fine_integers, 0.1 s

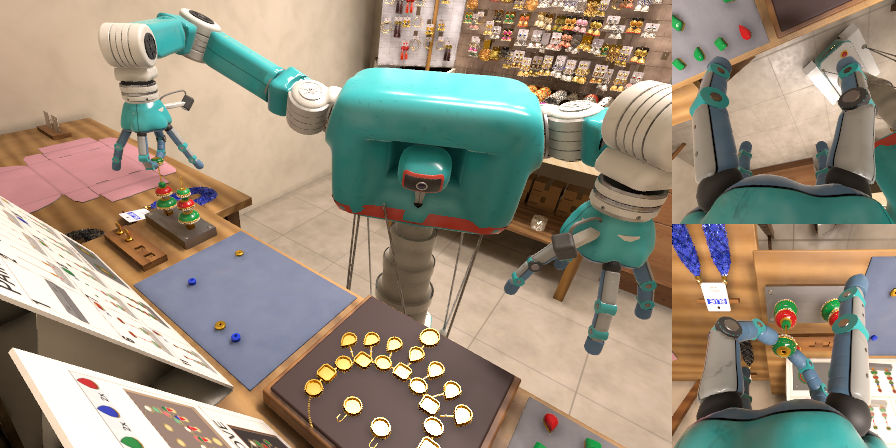R 313 -507 125, 1 0 -100, 94 34 1, 19, tips 0 -17 110, 80 0 121, 0 16 110, -76 0 122. L 485 202 120, -1 0 -100, 0 -100 0, 126, tips 0 73 123, 73 0 123, 0 -73 123, -73 0 123. Base. Camera 893 -3 431, -83 -20 -53, -25 97 3
31265,-50679,12528,18048,25694,105,1947,0,-1718,11007,8000,0,12058,0,1569,11008,-7572,0,12192,48529,20210,12027,-31415,-1,82,12610,0,7273,12312,7280,0,12308,0,-7277,12309,-7280,0,12308,0,0,0

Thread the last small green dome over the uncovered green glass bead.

31300,-50655,12749,18048,25691,105,435,0,-1346,10810,8376,0,11830,0,1059,10733,-7562,0,12199,48548,20204,12020,-31415,-1,79,12610,0,7273,12312,7280,0,12308,0,-7277,12309,-7280,0,12308,6,-10,3
